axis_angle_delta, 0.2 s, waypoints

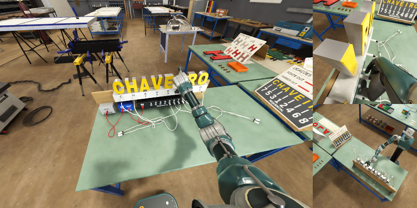R 690 -310 154, 48 22 -85, -9 -95 -29, 11, tips 17 29 106, 17 66 108, 6 43 73, -10 41 64, -22 40 58. Base. Head -11 46. Camera 133 -20 667, 68 -14 -72, -20 -98 0

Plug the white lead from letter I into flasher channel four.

position: -0.1 0.0 0.2; gripper: 1.1; thumb: 0.0 0.0 0.0; index: 0.0 0.0 0.0; middle: 0.0 0.0 0.0; ring: 0.0 0.0 0.1; little: 0.0 0.0 0.2
head: 0.1 0.0
